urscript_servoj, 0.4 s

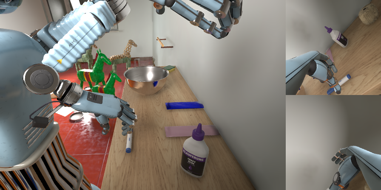R joints 100 66 -38 120 66 -100 130, 555 -88 423, 36 69 -63, 81 -56 -14, 108, tips 16 23 126, 25 155 127, 7 155 127, -11 156 122, -28 156 103. L joints 125 20 -94 131 78 -98 138, 364 -39 102, -13 20 -97, -98 -14 10, 43, tips 16 -59 128, 25 -119 127, 6 -119 127, -11 -120 122, -28 -123 106. Torso joints 302. Camera 461 -409 426, -1 88 -48, 100 -1 -4
servoj([1.7496, 1.1572, -0.6689, 2.1000, 1.1453, -1.7449, 2.2640]) # right
rq_move(0) # right
set_thumb([0.016, 0.023, 0.126]) # right
set_index([0.025, 0.155, 0.127]) # right
set_middle([0.007, 0.155, 0.127]) # right
set_ring([-0.011, 0.156, 0.122]) # right
set_little([-0.028, 0.156, 0.103]) # right
servoj([2.1797, 0.3520, -1.6465, 2.2885, 1.3609, -1.7065, 2.4128]) # left
rq_move(153) # left
set_thumb([0.016, -0.059, 0.128]) # left
set_index([0.025, -0.119, 0.127]) # left
set_middle([0.006, -0.119, 0.127]) # left
set_ring([-0.011, -0.120, 0.122]) # left
set_little([-0.028, -0.123, 0.106]) # left
set_torso([0.302])

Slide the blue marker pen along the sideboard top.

servoj([1.7475, 1.1591, -0.6675, 2.1011, 1.1457, -1.7428, 2.2636]) # right
servoj([2.1302, 0.3026, -1.9138, 2.3930, 1.0670, -1.7552, 2.4380]) # left
set_index([0.025, -0.119, 0.128]) # left
set_middle([0.006, -0.119, 0.128]) # left
set_ring([-0.011, -0.119, 0.122]) # left
